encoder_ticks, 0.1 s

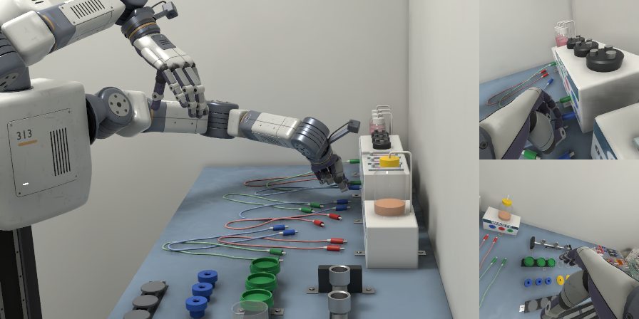R joints 124 8 -79 95 -91 101 -93, 443 76 345, 0 0 -100, 100 0 0, 96, tips 15 -12 123, 21 106 124, 4 106 125, -13 107 122, -28 104 102. L joints 26 76 -28 96 34 -107 140, 445 650 34, 28 28 -92, 60 -80 -6, 0, tips 16 -38 106, 19 -53 107, 6 -44 63, -10 -43 56, -22 -42 51. Torso joints 624. Base. Camera 1456 -972 614, -62 74 -25, 78 63 -5
3464,2136,1151,3130,1007,3197,990,96,15,-12,123,21,106,124,4,106,125,-13,107,122,-28,104,102,2349,2916,1727,3140,2435,836,3639,0,16,-38,106,19,-53,107,6,-44,63,-10,-43,56,-22,-42,51,624,0,0,2048

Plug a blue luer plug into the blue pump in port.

3463,2134,1149,3127,1006,3196,988,96,15,-12,123,21,106,124,4,106,125,-13,107,122,-28,104,102,2355,2908,1725,3131,2429,837,3632,0,18,-43,103,20,-47,105,6,-44,64,-10,-43,56,-21,-41,52,624,0,0,2048
